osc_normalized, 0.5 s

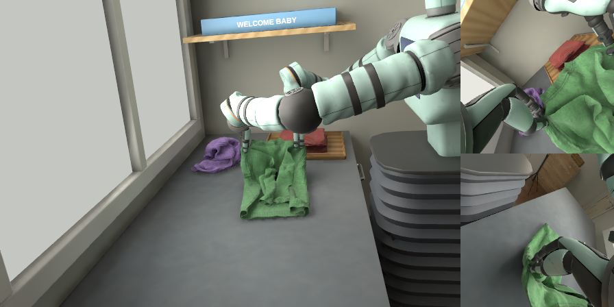R 381 -119 895, 1 -21 -98, -3 98 -21, 0, tips 13 41 104, 17 53 105, 3 50 105. L 543 -88 896, 4 -21 -98, -17 96 -21, 0, tips 12 -27 104, 17 -39 104, 6 -40 105. Base. Camera 323 1092 1290, 21 -92 -32, -98 -19 -9

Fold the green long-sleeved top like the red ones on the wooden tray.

[-0.025, 0.279, 0.103, -0.128, -0.002, -0.001, 1.00, 0.000, 0.000, 0.000, 0.000, 0.000, 0.000, 0.000, 0.000, 0.000, -0.042, 0.287, 0.109, -0.120, -0.017, 0.008, 1.00, 0.000, 0.000, 0.000, 0.000, 0.000, 0.000, 0.000, 0.000, 0.000, 0.000, 0.000, 0.000]
